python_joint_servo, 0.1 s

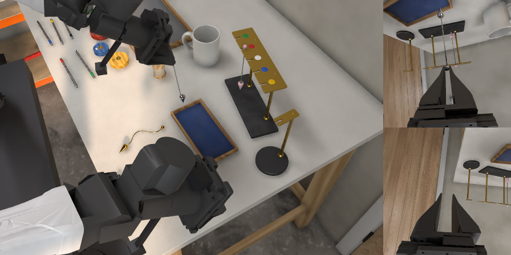R joints 8 -12 126 12 96 3, 443 -261 194, 81 1 -59, -3 100 -2, 21. L joints 31 11 98 19 107 10, 496 87 214, 80 -13 -59, 20 98 5, 9. Camera 318 -488 804, 21 54 -82, 91 -40 -3
right.servo_j([0.144, -0.207, 2.197, 0.212, 1.678, 0.048])
right.gripper.move(0.021)
left.servo_j([0.545, 0.194, 1.711, 0.333, 1.875, 0.172])
left.gripper.move(0.009)

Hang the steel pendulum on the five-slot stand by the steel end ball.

left.servo_j([0.563, 0.295, 1.602, 0.259, 1.905, 0.165])
left.gripper.move(0.005)
